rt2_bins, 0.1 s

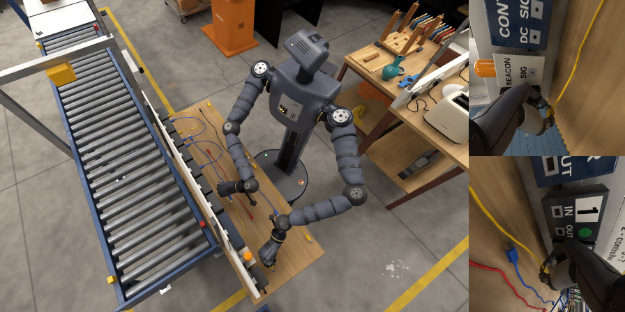R 577 -37 56, -20 -64 -74, 96 -29 0, 4, tips 15 34 125, 16 60 126, 7 44 64, -10 41 57, -21 40 52. L 687 391 55, 27 61 -74, -91 40 0, 4, tips 15 -33 124, 16 -60 126, 7 -44 64, -10 -42 57, -22 -41 52. Base. Camera 852 353 1227, -34 -35 -87, -69 72 -2

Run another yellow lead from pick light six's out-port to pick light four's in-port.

0 128 128 128 128 128 128 255 128 128 128 128 128 128 128 128 128 128 128 128 128 128 128 128 128 128 128 128 128 255 128 128 128 128 128 128 128 128 128 128 128 128 128 128 128 128 128 128
